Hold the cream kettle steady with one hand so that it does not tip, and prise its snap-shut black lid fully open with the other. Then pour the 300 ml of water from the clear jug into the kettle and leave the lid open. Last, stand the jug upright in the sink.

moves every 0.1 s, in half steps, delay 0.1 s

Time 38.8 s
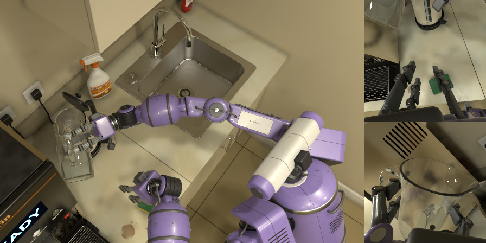C560 R418788392419488442463586535107e552781428 L476814363450582528557507582042e516763262

hold
hold
R502492499
R503490497
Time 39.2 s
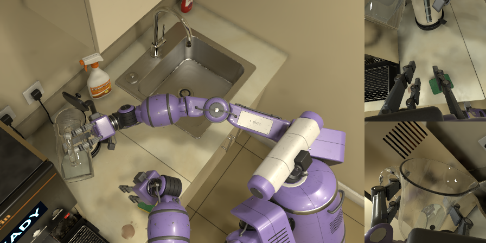C560 R418788392419488442463586535107e552781429 L476814363450582528557507582042e516763262

hold
hold
hold
R498490504487500498500
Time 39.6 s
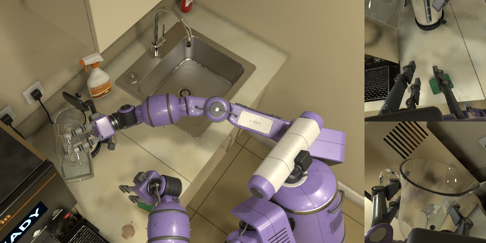C560 R418787392419488442463586535107e552780429 L476814363450582528557507582042e516763262

R496486508480502496500
R496486508479504494500
R496486508479504494500
R498486507480502496500
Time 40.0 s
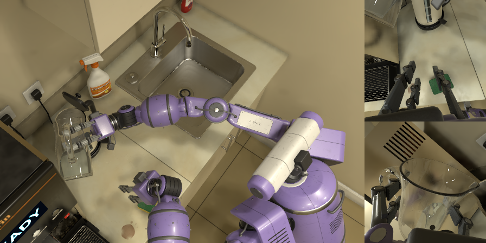C560 R417786393418485445465590527107e552782429 L476814363450582528557507582042e516763262

R497486505483502496500
R498484504483502496500
R498484504483502496500
R500484506483502496500
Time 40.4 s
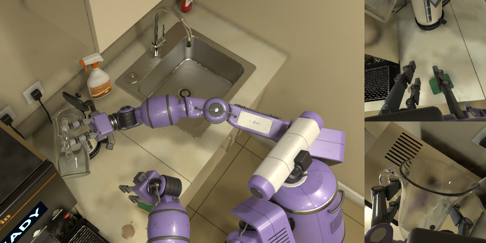C560 R416784395417481448468593517107e552782429 L476814363450582528557507582042e516763262

R500484506483502496500
R498484507485504497500
R498484507485504497500
R498482507482502497500
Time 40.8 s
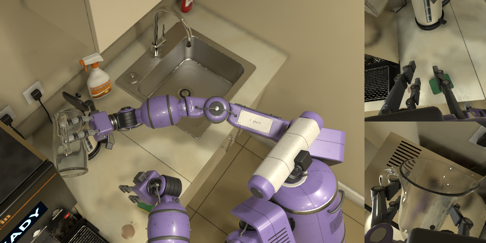C560 R416782396415478452471595508107e552783429 L476814363450582528557507582042e516763262

R498482507482502497500
R498484504485502497500
R498484507485502497500
R498484507485502497500
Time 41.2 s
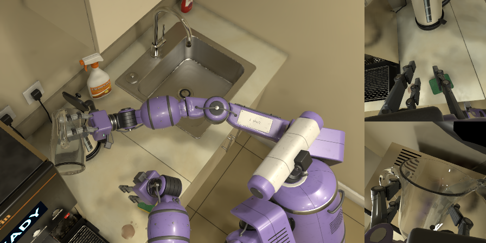C560 R415780398414474457472596499107e552784430 L476814363450582528557507582042e516763262

R498484507485502497500
R498486507483502499500
R499486508482502497500
R498488510483502496500
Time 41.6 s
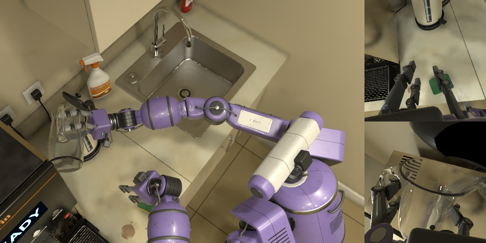C560 R414777400413471461473596489107e552785429 L476814363450582528557507582042e516763262

R498484510485502497500
R499486508486502499500
R499486508485504497500
R498488510485504497500
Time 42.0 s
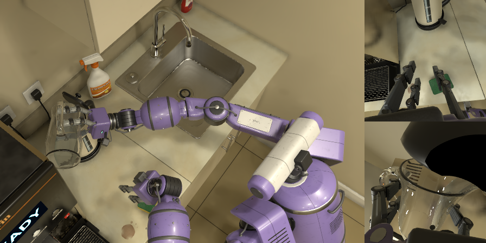C560 R413775402411469465475595479107e552785430 L476814363450582528557507582042e516763262

R498488510485502497500
R499490508486502499500
R501490507489502499500
hold
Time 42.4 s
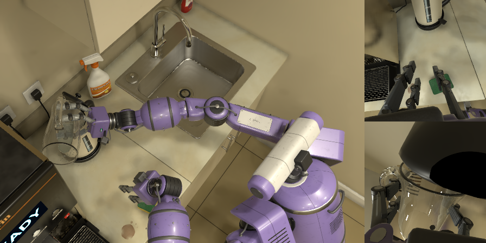C560 R413774404410467471476592471107e552786430 L476814363450582528557507582042e516763262

hold
hold
hold
hold
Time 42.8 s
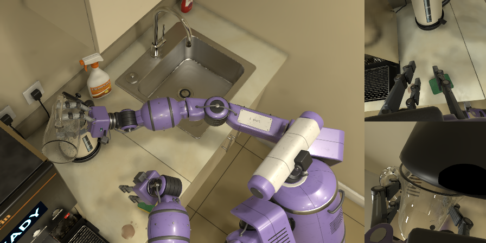C560 R413773405410467472476592469107e552787430 L476814363450582528557507582042e516763262

hold
R500496500
hold
hold
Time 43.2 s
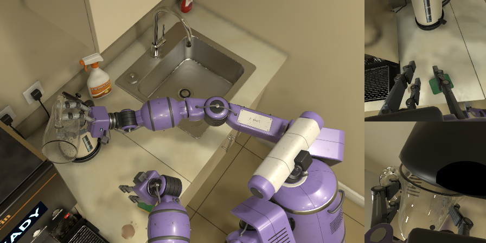C560 R413773405410467472476592469107e552787430 L476814363450582528557507582042e516763262

hold
hold
hold
hold
